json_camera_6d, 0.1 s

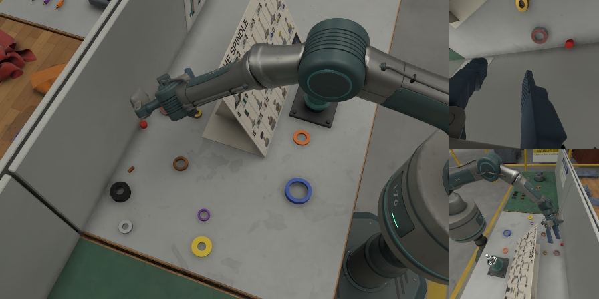R -165 -179 1135, -23 -27 94, -87 49 -7, 64. Base. Camera 1116, 1 -46 -89
{"arm": {"position": [-0.165, -0.179, 1.135], "rotation": [0.436, 0.832, 0.344, -0.870, 0.487, -0.074], "gripper": 0.064}, "base": [0.000, 0.000, 0.000]}

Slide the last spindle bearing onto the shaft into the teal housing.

{"arm": {"position": [-0.179, -0.152, 1.191], "rotation": [0.467, 0.821, 0.328, -0.838, 0.529, -0.134], "gripper": 0.064}, "base": [0.000, 0.000, 0.000]}
